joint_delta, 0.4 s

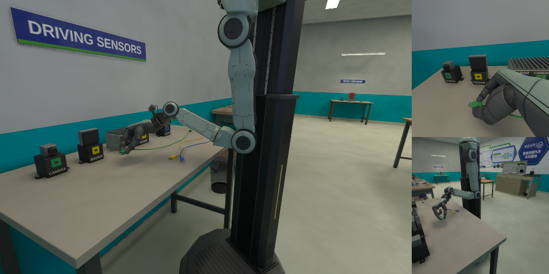R joints 50 -14 127 24 -66 28, 455 -233 67, 59 31 -75, 45 -89 -1, 3, tips 20 40 148, 21 70 150, 8 53 77, -13 50 69. Torso joints 637. Base. Camera 601 628 351, -52 -81 -26, -85 53 3

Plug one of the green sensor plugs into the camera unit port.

R316510499190545858497t502518494i503482493m500501499r500501498 B500500500
